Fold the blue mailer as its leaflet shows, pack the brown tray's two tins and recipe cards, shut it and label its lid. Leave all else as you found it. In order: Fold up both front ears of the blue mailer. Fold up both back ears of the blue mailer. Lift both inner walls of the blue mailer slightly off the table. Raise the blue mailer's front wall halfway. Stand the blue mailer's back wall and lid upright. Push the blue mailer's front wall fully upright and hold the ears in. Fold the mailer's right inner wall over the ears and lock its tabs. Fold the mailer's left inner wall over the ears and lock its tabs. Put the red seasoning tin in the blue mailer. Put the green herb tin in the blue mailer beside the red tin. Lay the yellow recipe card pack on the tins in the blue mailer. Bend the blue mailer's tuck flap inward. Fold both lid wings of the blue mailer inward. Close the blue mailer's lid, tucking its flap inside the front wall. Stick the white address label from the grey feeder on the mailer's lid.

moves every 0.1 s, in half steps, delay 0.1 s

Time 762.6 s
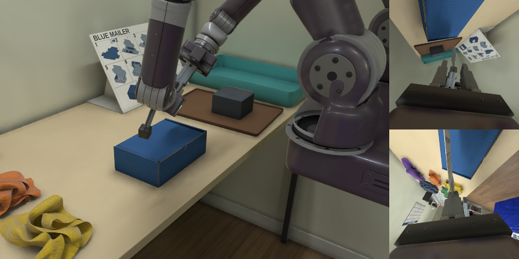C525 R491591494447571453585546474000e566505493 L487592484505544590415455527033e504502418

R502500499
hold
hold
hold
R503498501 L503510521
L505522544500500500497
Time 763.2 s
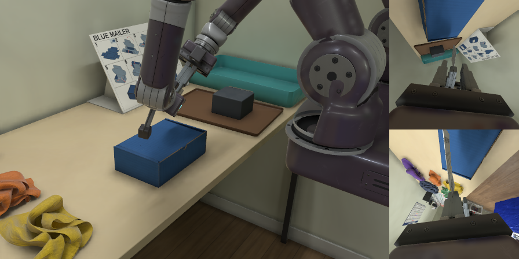C525 R491591495447570453585546473000e566505493 L487592484505544590415455527033e504502418

L505522548
L503518540500498500496
L503514533
L504512527500500500472
L503506517
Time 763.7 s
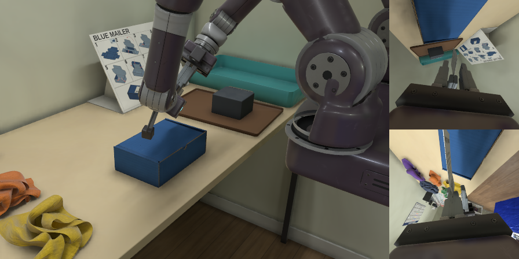C525 R491591495447570453585546473000e566505494 L487598495505544590415455527028e504508426

hold
hold
hold
hold
hold
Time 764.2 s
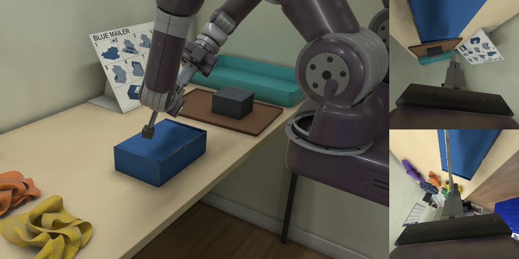C525 R492592495448571453585545473000e566505494 L487598497505543590415455526000e504509427

hold
R500496496498500501513
hold
R500494496
hold
R502496499499498503506
